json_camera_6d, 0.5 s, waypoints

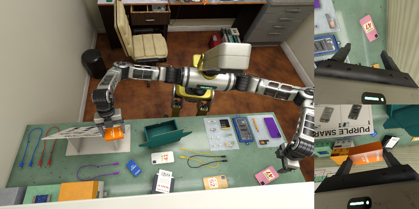R -206 132 722, 5 78 62, 98 -17 14, 83. L 639 300 797, 16 59 79, -29 79 -54, 89. Base. Camera 1056, 3 -46 -89
{"right": {"position": [-0.206, 0.132, 0.722], "rotation": [-0.215, -0.602, 0.769, 0.976, -0.169, 0.140], "gripper": 0.083}, "left": {"position": [0.639, 0.300, 0.797], "rotation": [0.945, 0.142, -0.295, -0.286, 0.794, -0.536], "gripper": 0.089}, "base": [0.000, 0.000, 0.000]}

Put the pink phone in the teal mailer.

{"right": {"position": [-0.206, 0.132, 0.722], "rotation": [-0.215, -0.602, 0.769, 0.976, -0.169, 0.140], "gripper": 0.081}, "left": {"position": [0.692, 0.395, 0.877], "rotation": [0.967, -0.122, 0.222, 0.221, 0.835, -0.505], "gripper": 0.089}, "base": [0.000, 0.000, 0.000]}
